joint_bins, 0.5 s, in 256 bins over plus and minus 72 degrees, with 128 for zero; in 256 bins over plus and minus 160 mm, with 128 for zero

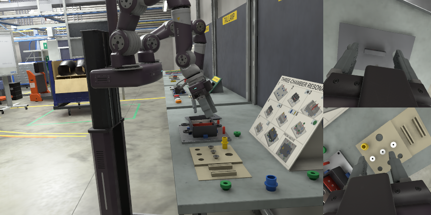R joints 12 19 45 113 1 -21 -1, 406 -264 172, 40 -9 -91, -20 -98 1, 50. L joints 34 62 15 112 -81 -23 -23, 338 272 56, 14 -37 -92, -93 -37 0, 78. Torso joints 883. Base. Camera 443 -1249 410, -22 95 -21, 98 21 -7

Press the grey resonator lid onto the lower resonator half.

128 128 128 128 128 128 128 135 128 135 129 121 129 128 126 213 128 128 128 128
